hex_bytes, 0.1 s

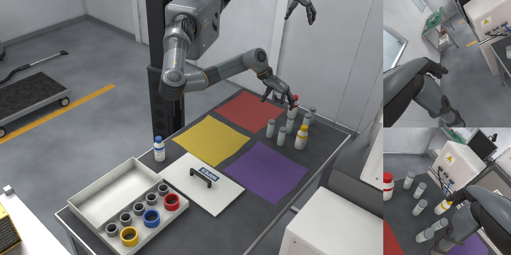R 353 858 1229, 2 100 0, 91 -2 -41, 96, tips 17 -13 122, 29 106 123, 6 107 125, -13 40 69. L 514 680 1673, -1 100 0, -91 -1 41, 96, tips 17 13 122, 29 -106 123, 6 -107 125, -18 -107 121. Base. Camera 1039, 0 63 78, 100 0 0

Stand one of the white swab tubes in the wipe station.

80080180780080080000080082480C7FA7DA8068007DA800800800800800800800800800800000800800800800800800800800800800800800800800800
